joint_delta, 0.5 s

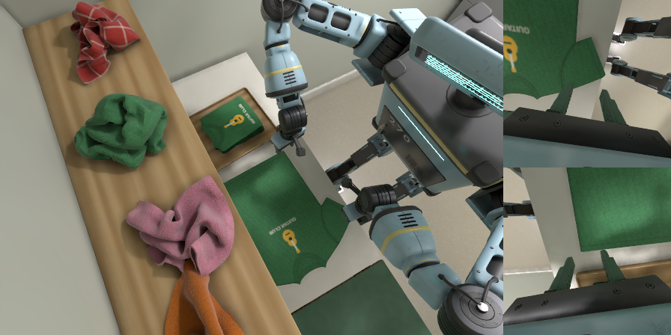R joints 134 45 -138 128 -99 55 -18, 368 -233 97, 0 1 -100, 99 13 0, 49. L joints 126 21 -122 133 -98 61 16, 300 85 115, -1 0 -100, -100 7 1, 49. Torso joints 440. Base. Camera 683 82 1044, -17 -30 -94, -88 48 0

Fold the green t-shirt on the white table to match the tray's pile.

R458519527490474517547500 L457479477485439490592500 T499 B500500500
